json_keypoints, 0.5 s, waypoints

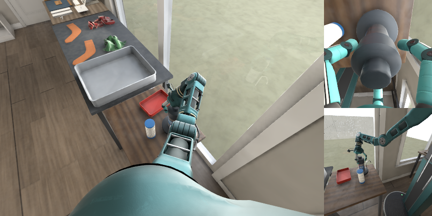R 543 -205 165, 0 0 -100, -29 -96 0, 84, tips 0 -51 152, 42 24 152, -44 26 152. Base. Head -14 55. Camera 101 -17 875, 56 -14 -82, -24 -97 0
{"arm": {"points": [543.6, -205.2, 285.3, 558.4, -155.6, 165.2, 528.3, -255.1, 165.4], "thumb": [0.0, -50.6, 152.3], "index": [42.4, 24.5, 152.3], "middle": [-44.4, 25.6, 152.4]}, "base": [0.0, 0.0, 0.000], "head": [-0.243, 0.960]}

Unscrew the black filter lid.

{"arm": {"points": [543.4, -204.5, 284.6, 594.5, -195.4, 164.4, 491.3, -213.1, 164.9], "thumb": [0.0, -49.8, 152.3], "index": [42.8, 25.0, 152.3], "middle": [-43.9, 25.1, 152.3]}, "base": [0.1, 0.0, 0.000]}
